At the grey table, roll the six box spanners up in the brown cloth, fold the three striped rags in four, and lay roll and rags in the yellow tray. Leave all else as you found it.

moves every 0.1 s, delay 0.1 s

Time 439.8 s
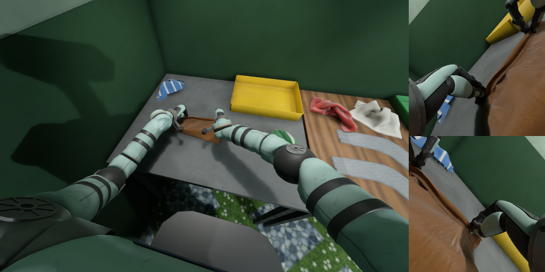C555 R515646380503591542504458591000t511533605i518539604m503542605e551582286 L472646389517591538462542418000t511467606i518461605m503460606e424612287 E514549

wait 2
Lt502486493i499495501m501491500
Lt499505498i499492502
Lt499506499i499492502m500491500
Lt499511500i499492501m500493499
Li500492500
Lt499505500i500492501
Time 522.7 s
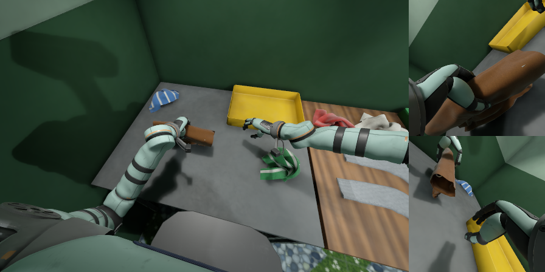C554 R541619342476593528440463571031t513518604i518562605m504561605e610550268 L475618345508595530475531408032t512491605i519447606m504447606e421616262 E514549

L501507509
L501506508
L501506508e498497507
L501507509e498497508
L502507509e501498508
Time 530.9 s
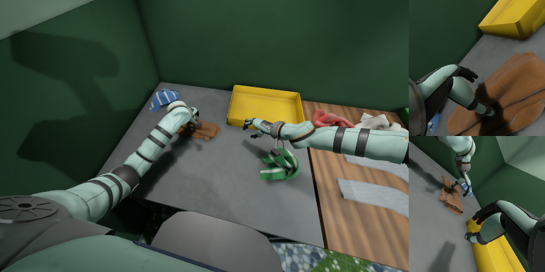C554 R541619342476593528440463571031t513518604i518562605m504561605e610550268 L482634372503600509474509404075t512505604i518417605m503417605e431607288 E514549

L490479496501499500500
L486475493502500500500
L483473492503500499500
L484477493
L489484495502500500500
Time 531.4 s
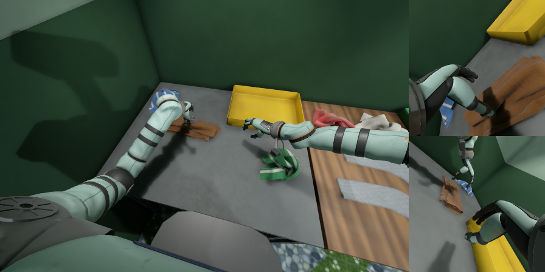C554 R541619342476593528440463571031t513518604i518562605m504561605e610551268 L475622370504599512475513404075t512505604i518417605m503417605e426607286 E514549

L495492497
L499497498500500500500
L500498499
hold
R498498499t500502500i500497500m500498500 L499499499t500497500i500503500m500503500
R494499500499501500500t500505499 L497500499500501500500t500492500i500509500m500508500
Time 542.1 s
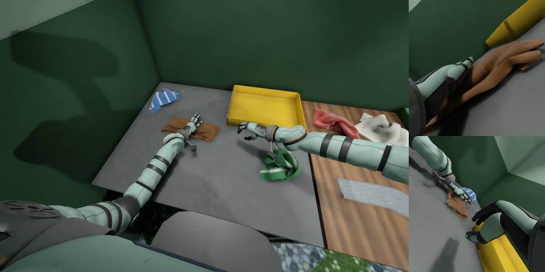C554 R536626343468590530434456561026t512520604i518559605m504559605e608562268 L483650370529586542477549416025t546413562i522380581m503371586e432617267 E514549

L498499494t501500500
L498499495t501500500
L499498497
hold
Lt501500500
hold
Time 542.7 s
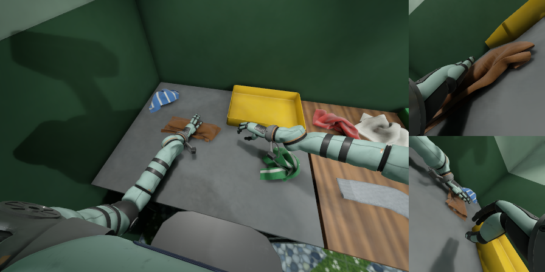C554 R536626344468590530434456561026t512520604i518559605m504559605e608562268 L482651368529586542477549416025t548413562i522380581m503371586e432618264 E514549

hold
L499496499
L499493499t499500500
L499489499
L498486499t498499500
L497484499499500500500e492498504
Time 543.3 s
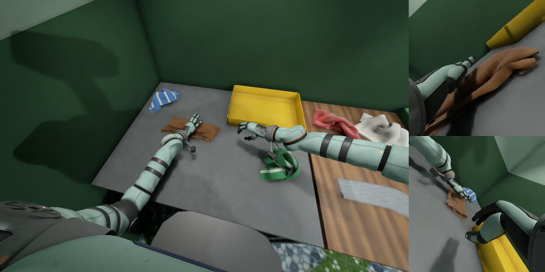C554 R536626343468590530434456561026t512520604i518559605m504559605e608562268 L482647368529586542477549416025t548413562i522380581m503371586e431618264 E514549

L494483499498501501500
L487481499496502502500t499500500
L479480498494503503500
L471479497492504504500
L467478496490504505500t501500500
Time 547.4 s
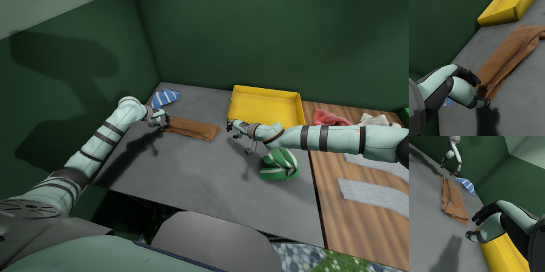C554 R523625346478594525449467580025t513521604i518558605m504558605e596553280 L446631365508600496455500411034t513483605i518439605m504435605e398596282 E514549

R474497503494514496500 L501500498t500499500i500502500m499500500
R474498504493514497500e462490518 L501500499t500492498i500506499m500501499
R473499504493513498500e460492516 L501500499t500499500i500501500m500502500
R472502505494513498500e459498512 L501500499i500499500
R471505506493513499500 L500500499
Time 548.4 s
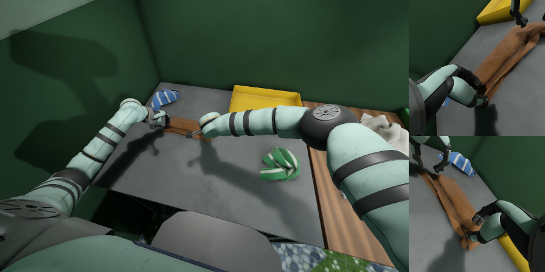C554 R491631353492600505495495600025t513521604i518558605m504558605e553553293 L447633365508600496455500411025t513479605i518442605m504442605e399597282 E514549

R487503503498506501500 L501499499
R494501500499503501500
hold
R501499499
hold
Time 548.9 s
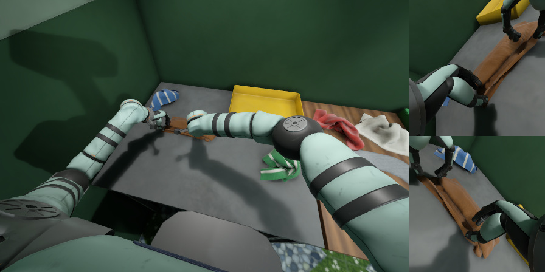C554 R484633354491600500504500600025t513521604i518558605m504558605e543558291 L447634365508600496455500411025t513479605i518442605m504442605e399597282 E514549

hold
hold
hold
R502497498 L500497498
hold
L501498499
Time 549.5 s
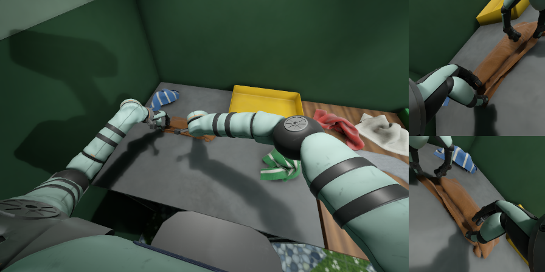C554 R485633354491600501504500600025t513521604i518558605m504558605e543558291 L447633365508600496455500411025t513479605i518442605m504442605e399597281 E514549

hold
hold
R501501498t500501500i500499500 L501500499
R501504498t501506499i500496499m500498499e500510498 L501503499
R501505498t500502500i500498500m500498500e500514497 L501505498
R501506498t500505499i500496499m500498499e498513496 L501506498
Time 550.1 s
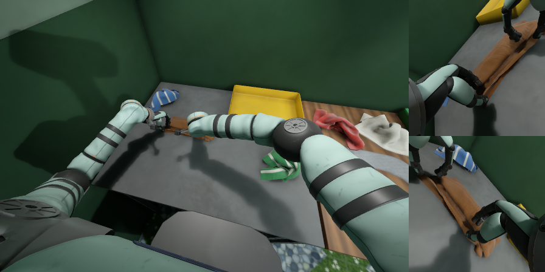C554 R485635354491600500504500600019t513524604i518556605m504557605e544561290 L447635365508600495455500411025t513479605i518442605m504442605e399598281 E514549

R500507497t500499500i500500501m500499500e497512496 L501507499
R500508497e497512496 L501508499
R501507498e497511496 L502507499
R501507498e497510496 L502506499
R500505498i500500499e496508496 L501506499
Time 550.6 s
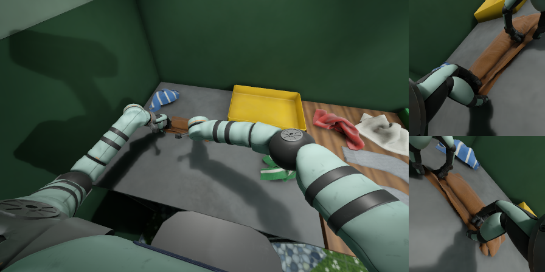C554 R484639354491600500504500600020t513523604i518556606m504556605e543565289 L447640365508600496455500411025t513479605i518442605m504442605e400599280 E514549

R501505497 L500504499
L501501499
R501504499m499502501
Rm499503502
hold
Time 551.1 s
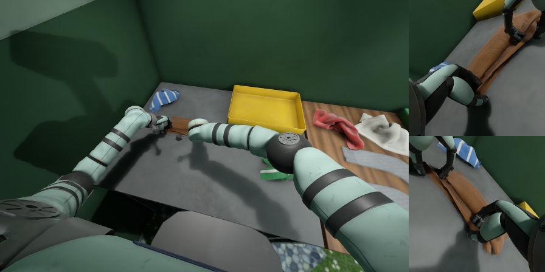C554 R484642354491600501504499600019t513523604i518556605m503554604e542568288 L447642365508600496455500411024t513479605i518442605m504443605e401600281 E514549

Rt500499501i500501501 Lt500499500i500501500
Rt500504500i500497500m500496500 Lt500494500i500505500m500504500
Rt500504500i500496500m500495500
Rt500505500i500494500m500495500 Lt500495500i500505500m500505500
Rt500504500i500495500m500495500 Lt500495500i500505500m500505500
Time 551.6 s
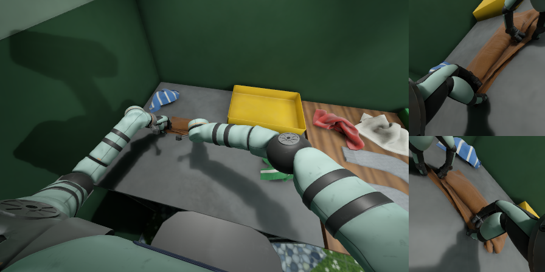C554 R484642354491600501504500600014t513526604i518553605m503552605e542568288 L447642365508600496455500411016t513475605i518446605m504446605e401600280 E514549

Rt500504500i500495500m500494500 Lt500495500i500505500m500504500
Rt500504500i500494500m500494500 Lt500495500i500506500m500505500
Rt500504500i500495500m500494499 Lt500495500i500506500m500505500
Rt500504500i500494500m500493499 Lt500495500i500506500m500505500
Rt500504500i500494499m500494499 Lt500495500i500506499m500505500
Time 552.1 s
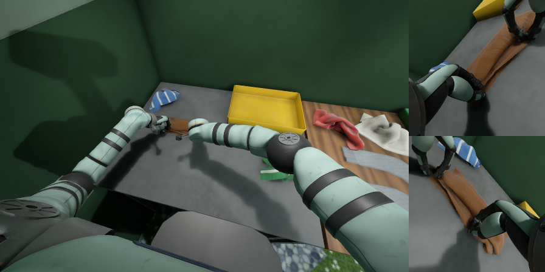C554 R484642353491600501504500600001t513531605i518545606m503545606e542568288 L447642365508600496455500411002t513468605i518454606m504453605e401600280 E514549

Rt499505500i500494499m501494500 Lt500494500i500507498m500505500
Rt499506500i499495499 Lt500493499i500507498m500505500
Rt499507499m501498499 Lt500494499m500506500
Rt500508499m500497499 Li499502499m500502499
Rt501517493i499490496m500493496 Lt502479493i497511496m500506497
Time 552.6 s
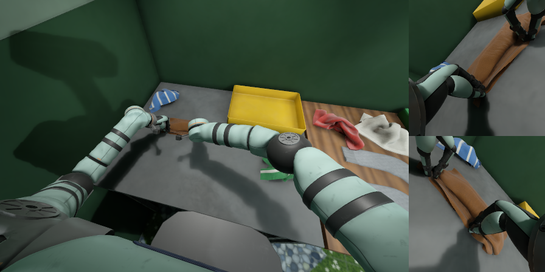C554 R484641354491600501504500600000t513534606i518540605m504542606e542568288 L447641365508600496455500411000t513468606i519457606m503458606e401600280 E514549

Rt503528486i497482491m501489494 Lt503466485i497519491m501510494
Rt505538478i495477486m502484491 Lt505459478i497525486m501513492
Rt505536480i494480488 Lt506459478
Ri496482488
Lm501512493
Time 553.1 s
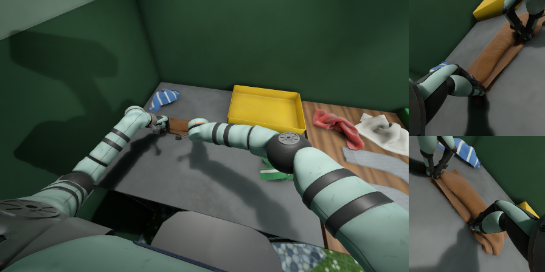C554 R484641354491600501504500600000t511541604i518536603m502542607e542568288 L447641365508600496455500411000t513465606i518456606m503459605e401600280 E514549

Lt505460478
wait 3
R501499499 L500498500
R502497499 L501496500
R502494500 L501493500
R502491500t507527483m502488492 L501490500
R502490500501500500500m502488492 L502489501501500500500
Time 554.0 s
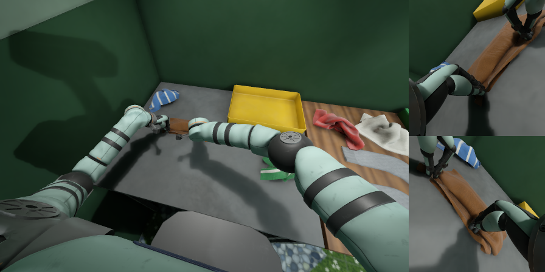C554 R485640354491600500504500600000t511546602i518535603m503538606e544566289 L447640365508600495455500411000t513465606i518456606m504459606e401599281 E514549

R502490501502500500500 L502490502502500499500
R503491502503500500500t506525484 L503491503502500499500
R503492504503500500500t502490503i500506503m500503500 L503491504503500499500
R503492504504500500500 L503491504504500498500e504503501
R503492503504500500500t501491503i500505501 L503491504504500498500
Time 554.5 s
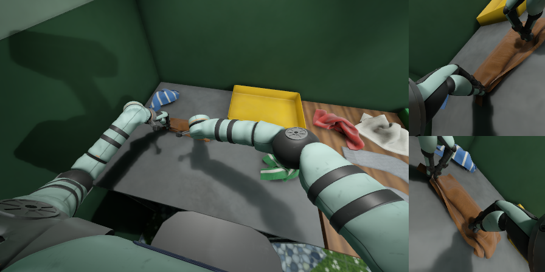C554 R486636356491600504504496600000t511546602i518537603m503539606e545565289 L448636367510600499455503411000t513465606i518456606m504459605e401599282 E514549

R503493502503500500500t501492502i500502500 L503492503503500499500
R503494502502500500500t500493502i501502501m500501500 L503493502502500499500
hold
Rt499493502i502502501
Ri502503501
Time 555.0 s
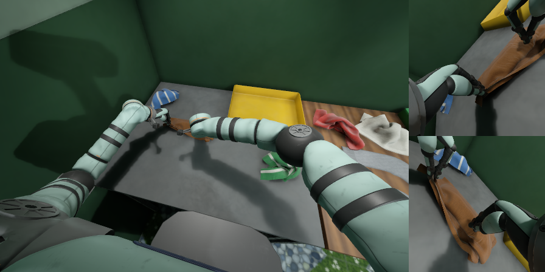C554 R487633357491599509504492600000t511543602i519540605m503541606e546564290 L450633369512599503455509411000t513465606i518456606m504459605e402599282 E514549

Rt498492501m500501500
hold
Rt498493501
Rt498495501i501502500m500501500
Rt498496501m500500499
Rt497496501i502501501m500500499
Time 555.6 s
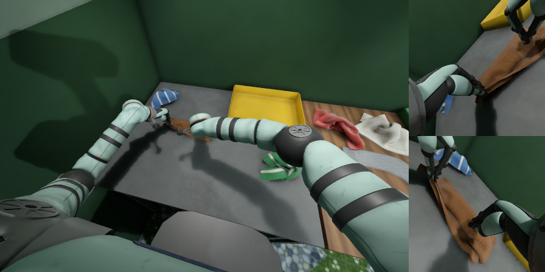C554 R487633357491599509504492600000t512543601i520539605m503541605e546564290 L450633369512599503455509411000t513465606i518456606m504459605e402599282 E514549

Rm500499500
Rm500500501
Rt497496501
hold
Ri501502501
hold
hold
Rm500500499
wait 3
R500499497
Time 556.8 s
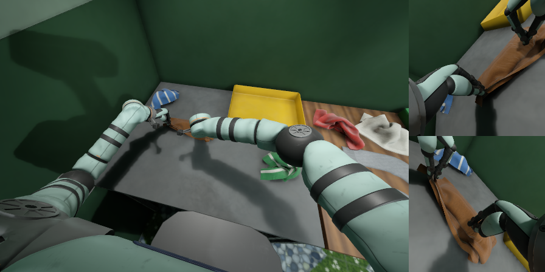C554 R487633357491599509504492600000t512542601i522541605m502541605e546564290 L450633369512599503455509411000t513465606i518456606m504459605e402599282 E514549

R499499495499500500500t497491502i500505501m500505501
R498500494497500500500t497482502i501512503m500513502
R497500494497500500500t496477502i501518502m500514501
R497500493497500500500t499482501i501516501m501513500
R497501493497500500500i498509499m501508499
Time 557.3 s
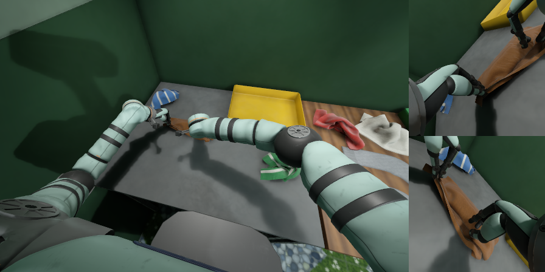C554 R485634355491599505504495600015t509525603i522553608m502552606e546564290 L450633369512599503455509411000t513465606i518456606m504459605e402599282 E514549

R497502493497500500500t502497501i499507499
R498502494i499502499
R499505495499500500500t502500501i498500499
R500508497
R501509498
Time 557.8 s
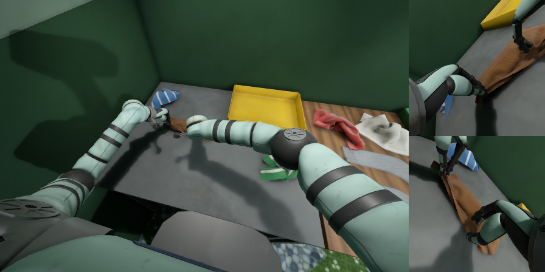C554 R484637353491600501504500600027t511519604i520559606m503559605e544565289 L450633369512599503455509411000t513465606i518456606m504459605e402599282 E514549

R501508497t501501500
R500506497
R501506498t501501501i499500500
R501506499i499500499
Rm500502501
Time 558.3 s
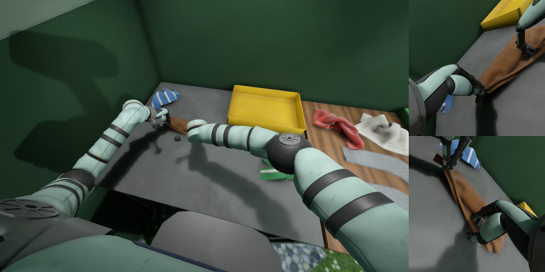C554 R483641353491600501504499600025t512520604i518559606m504557605e543568288 L450633369512599504455509411000t513465606i518456606m504459605e402599282 E514549

hold
Rm500503502
Rt501502499m500502501
Rt501506500i500496501m500496501
R501500500i500496500
R501500501i500495500m500495500
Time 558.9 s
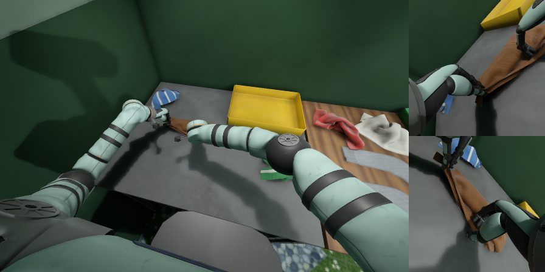C554 R483642353491600501504499600018t513524605i518556606m504554605e542569288 L450633369512599503455509411000t513465606i518456606m504459605e402599282 E514549

R501500501t500505500i500494500m500495500
R501500500t500505500m500495500
R501499500t500505500i500494500
R501499501t500505500i500493500m500496501
R501500501t500505499i500493499m500495500
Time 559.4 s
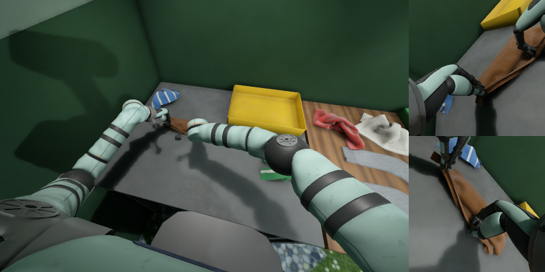C554 R484642354491600501504499600005t513531605i518548606m504547605e541569287 L450633369512599503455509411000t513465606i518456606m504459605e402599282 E514549

R501500500t500506499i500493499m500495500
R500500500i500493499m500495500
R500500500t499505500m500495500
R501500499t499501500i499494498m500495500
Rt500511496i498493497m500497498
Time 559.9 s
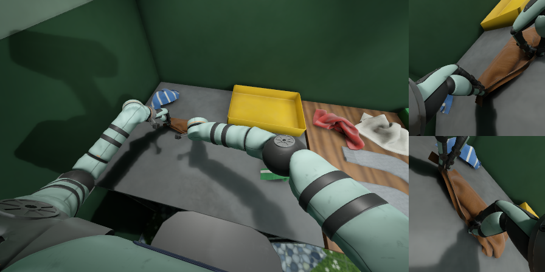C554 R484642355491600501504499600000t513531606i519543606m504542606e540569287 L450633369512599503455509411000t513465606i518456606m504459605e402599282 E514549

Rt502525489i497484493m500492496
Rt505536481i497478488m501489493
Rt505537479i497476487m501488493
hold
hold
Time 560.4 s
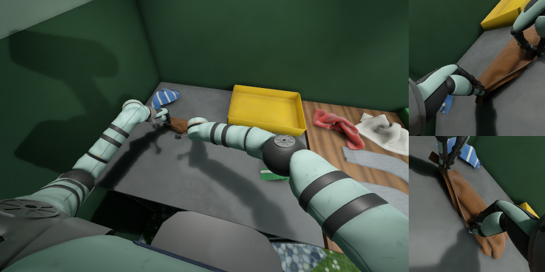C554 R484642355491600501504499600000t513533605i518542605m503540604e540569287 L450633369512599503455509411000t513465606i518456606m504459605e402599282 E514549

R501498499
R501496499
R502494499
R502492499e501493503
R502491500e500493502
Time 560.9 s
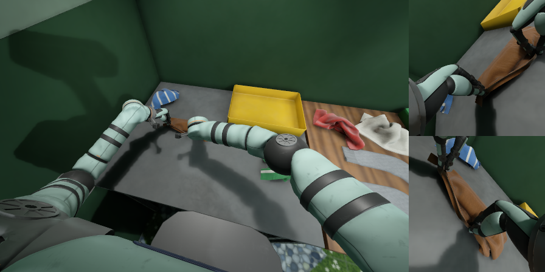C554 R484640355491600501504500600000t513533605i518542605m504540604e541567288 L450633369512599503455509411000t513465606i518456606m504459605e402599282 E514549

R502490500501500500500
R502491500502500500500
R503491501503500500500
R504491502504500500500
R503491502505500500500
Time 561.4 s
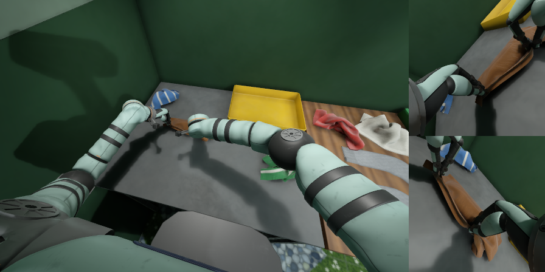C554 R485636357491600504504496600000t513533605i518542605m504540604e543565289 L450633369512599503455509411000t513465606i518456606m504459605e402599282 E514549

R502492502504500500500
R502494501502500500500
hold
hold
hold
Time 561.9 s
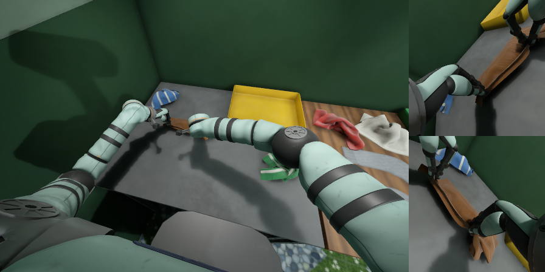C554 R486634358491599509504492600000t513533605i518542605m504540604e544564289 L450633369512599503455509411000t513465606i518456606m504459605e402599282 E514549

R502497499 L501497500
R502496501 L502497501
R503495503 L503496502
R504494503 L503495503
R504493503 L503494504
R504493504 L503495504
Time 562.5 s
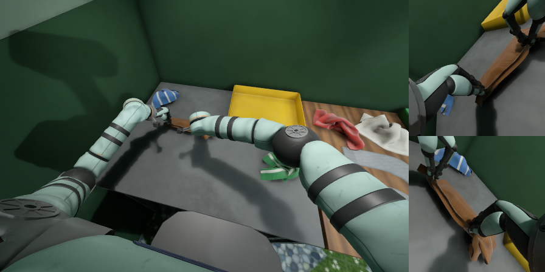C554 R487633360492599509504492600000t513533605i518542605m504540604e545563290 L450632371512599503455509411000t513465606i518456606m504459605e403599284 E514549

R504494504 L503495503
R503494504 L504495504
R503496504 L504497505
R504498504 L503499505499500501500
R504499505 L503499506
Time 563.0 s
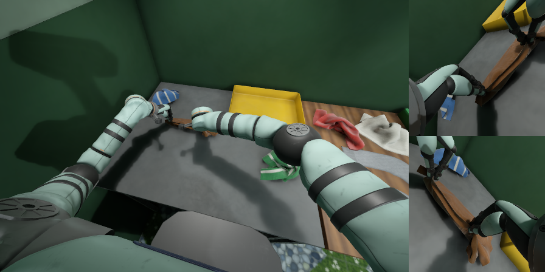C554 R488631363491599509504492600000t513533605i518542605m504540604e544563290 L452631373512599503455508411000t513465606i518456606m504459605e404598286 E514549

R503499505499500500500 L503499507
R504499505 L503499506
R504499505 L503499506499500501500
R503499504499500501500 L503499506
R503499504 L503499506
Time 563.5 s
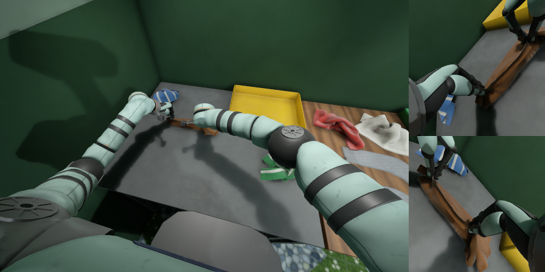C554 R490632366492599507504493600000t513533605i518542605m504540604e542564289 L453631377511599501455506411000t513465606i518456606m504459605e407597290 E514549

R503498503 L502499504
R503498502 L502498503500500500500
hold
hold
hold
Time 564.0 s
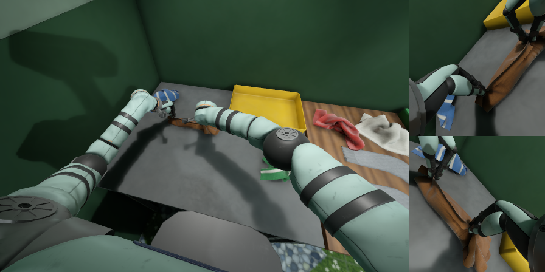C554 R490632369491599506504494600000t513533605i518542605m504540604e539564288 L454632380511599501455506411000t513465606i518456606m504459605e409596293 E514549

hold
R501499499 L501500500
R502499500 L501501501
R503499501 L502502502
R502500501 L502502502
R502500501 L502502502
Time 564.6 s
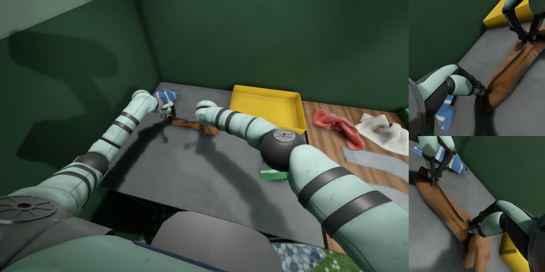C554 R491633370491599506504494600000t513533605i518542605m504540604e537565287 L455633381511599501455505411000t513465606i518456606m504459605e411596293 E514549

R503499502 L502502503
R502499501 L502502502
R502499500 L502501501i496527485
L501500500
hold
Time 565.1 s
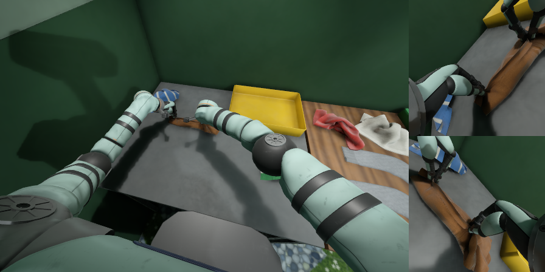C554 R491633371491599506504494600000t513533605i518542605m504540604e533566286 L455635383511599501455506411000t513465606i518456606m504459605e412596294 E514549

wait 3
Lt499488495i499498500m500491500
R501498498499500500500 Lt496504499i498492501
Lt496504499i499492501m500491500
Li499492501m499491500
Li500492500m499492500
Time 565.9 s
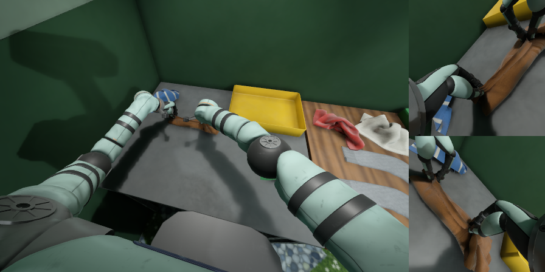C554 R491634372491599505504495600000t513533605i518542605m504540604e530566285 L455635383511599501455506411002t511465605i517450607m504451605e412596294 E514549

Li500492500
Li500492500
R502497497 Li500492499
Li501492499
Li501495499
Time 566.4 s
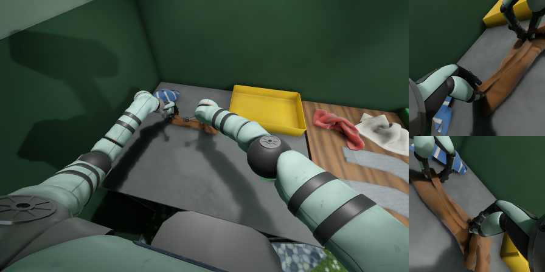C554 R491634372491599505504495600000t513533605i518542605m504540604e530566285 L455635383511599501455506411015t509468605i517438607m503443605e412596294 E514549

Li500499499
hold
Rt501521490i498490495m500503499
Rt497499499i499508502m500509500
hold
Ri501508501m500510501
